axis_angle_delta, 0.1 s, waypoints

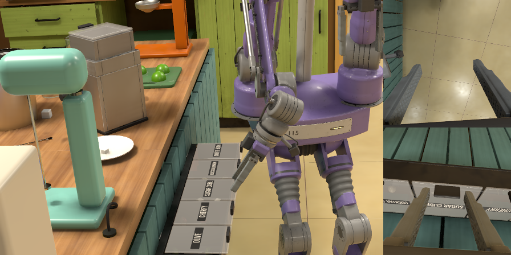R 420 -342 806, -14 -53 -84, 97 -26 0, 53. L 413 -15 1123, 0 0 -100, 0 100 0, 80. Camera 1873 -580 1571, -92 9 -38, 12 99 -8

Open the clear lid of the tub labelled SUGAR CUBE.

right position: 0.0 0.0 0.0; rotation: 0.18 0.11 0.98 0.7; gripper: 3.1
left position: 0.0 0.0 0.0
